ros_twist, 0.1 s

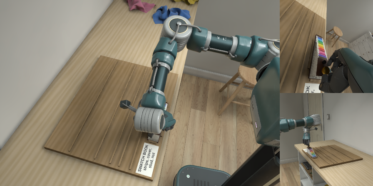R 406 39 86, 0 1 -100, -44 -90 -1, 14, tips 17 27 107, 17 67 108, 6 44 74, -10 40 66, -21 39 60. Base. Camera 442 506 815, 6 -65 -75, -98 -17 7

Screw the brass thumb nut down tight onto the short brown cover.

twist: {linear: {x: 0.003, y: -0.002, z: 0.001}, angular: {x: 0.01, y: 0.01, z: 0.62}}
gripper: {position: 0.014}
thumb: {thumb_x: 0.000, thumb_y: 0.000, thumb_z: 0.000}
index: {index_x: 0.000, index_y: 0.000, index_z: 0.000}
middle: {middle_x: 0.000, middle_y: 0.000, middle_z: 0.000}
ring: {ring_x: 0.000, ring_y: 0.000, ring_z: 0.000}
little: {little_x: 0.000, little_y: 0.000, little_z: 0.000}
cmd_vel: {linear: {x: 0.000, y: 0.000}, angular: {z: 0.00}}
